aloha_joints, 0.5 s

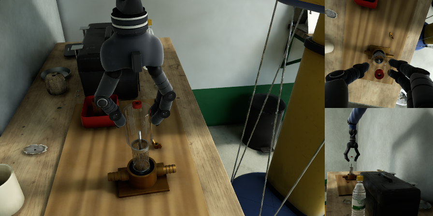R joints 98 11 -114 96 -67 6 7, 732 69 212, -1 0 -100, -98 22 1, 49, tips 0 -37 176, 15 35 178, -15 35 178. Torso joints 923. Camera 892 490 531, -38 -74 -56, -88 47 -1
[1.719, 0.196, -1.993, 1.678, -1.170, 0.104, 0.118, 0.32, 0.000, -0.037, 0.176, 0.015, 0.035, 0.178, -0.015, 0.035, 0.178, 0.923]

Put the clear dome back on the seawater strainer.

[1.674, 0.182, -2.032, 1.651, -1.125, 0.064, 0.107, 0.22, 0.000, -0.021, 0.173, 0.015, 0.023, 0.175, -0.015, 0.023, 0.175, 0.923]
